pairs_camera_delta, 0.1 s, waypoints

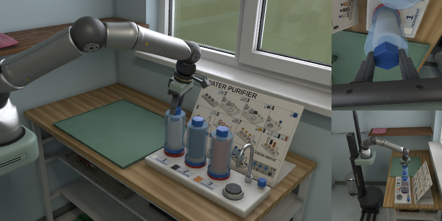R 37 -7 1326, -20 84 51, -47 37 -80, 37. Base. Camera 765, 2 -91 -42

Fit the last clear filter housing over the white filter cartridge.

position x=+0 y=-1 z=+0 rotation rx=-0.1 ry=+0.0 rz=+0.0 grip=+15
